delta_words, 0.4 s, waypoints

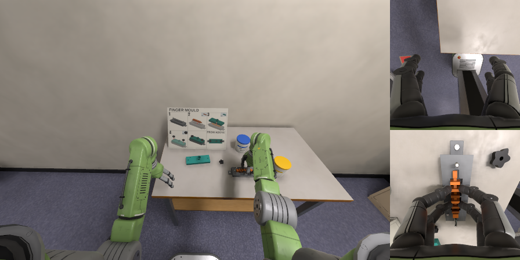R 316 711 431, 0 100 0, 1 0 -100, 12, tips 18 -13 146, 18 15 146, -18 14 146, -18 -13 146. L -185 613 304, 0 100 0, 100 0 -2, 126, tips 18 74 147, 18 -74 147, -18 -74 147, -18 74 147. Base. Camera 750, 0 67 74, 100 0 0

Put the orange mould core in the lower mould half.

R left 1 down 2 near 3 cw 3 close 12t500515493i501480492m501482492r501517493 B500500500
